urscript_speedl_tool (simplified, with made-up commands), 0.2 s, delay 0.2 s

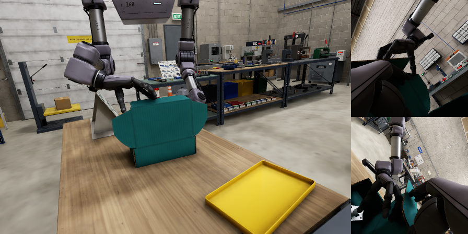R -139 157 667, 51 84 -20, 80 -38 46, 96, tips 15 -12 123, 26 107 124, 5 107 125, -16 106 122, -39 101 104. L -102 250 709, -55 50 -67, 33 87 38, 96, tips 15 12 123, 26 -106 124, 5 -106 125, -16 -106 122, -40 -103 103. Base. Camera 378, -2 30 95, 100 7 0

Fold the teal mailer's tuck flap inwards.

right: speedl(in_tool([0.003, -0.001, 0.000, 0.00, 0.00, 0.00]), a=5)
right: rq_move(0)
right: set_thumb([0.000, 0.000, 0.000])
right: set_index([0.000, 0.000, 0.000])
right: set_middle([0.000, 0.000, 0.000])
right: set_ring([0.000, 0.000, 0.000])
right: set_little([0.000, 0.000, 0.000])
left: speedl(in_tool([0.000, 0.000, 0.000, 0.00, 0.00, 0.00]), a=5)
left: rq_move(0)
left: set_thumb([0.000, 0.000, 0.000])
left: set_index([0.000, 0.000, 0.000])
left: set_middle([0.000, 0.000, 0.000])
left: set_ring([0.000, 0.000, 0.000])
left: set_little([0.000, 0.000, 0.000])
set_base([0.000, 0.000, 0.00])
